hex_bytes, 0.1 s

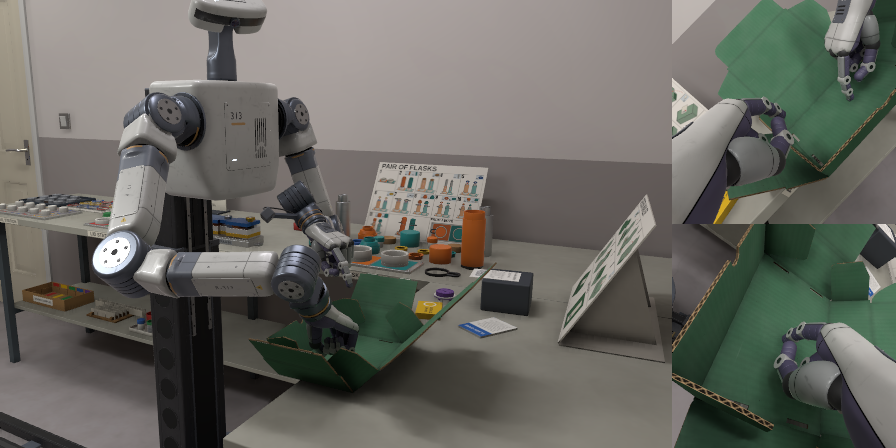R -18 465 976, -4 100 -5, 60 6 79, 0, tips 33 78 95, 28 109 121, 6 40 64, -10 38 59, -22 37 54. L -3 376 1205, 16 97 -20, -65 25 72, 0, tips 33 -78 94, 29 -110 121, 6 -40 64, -10 -38 59, -22 -37 55. Base. Camera 1280, 0 20 98, 100 0 0

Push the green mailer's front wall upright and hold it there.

8028027EF800800800FFF8008008008008008008008008008008008008008008007E67448057B97C8726FFF800800800800800800800800800800800800800800800800800800
